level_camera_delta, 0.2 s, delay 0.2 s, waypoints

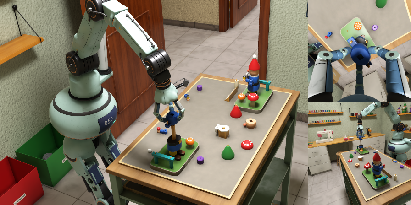R -13 901 1382, 13 99 10, -8 12 -99, 46, tips 0 -31 146, 28 15 146, -26 15 146. Base. Camera 1126, -5 52 86, 100 9 0

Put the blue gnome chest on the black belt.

R500525501500501499486t500511496i486491494m514492494 B500500500
